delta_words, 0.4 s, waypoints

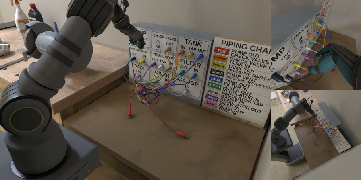R 4 300 878, 8 82 57, 77 31 -56, 18, tips 13 18 105, 13 60 105, 5 36 62. Base. Camera 550, 0 51 86, 100 1 0

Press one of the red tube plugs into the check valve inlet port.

R right 53 down 57 near 108 tipnear 14 ccw 21 tipright 2 close 2t499502500i500500500m500500500 B500500500
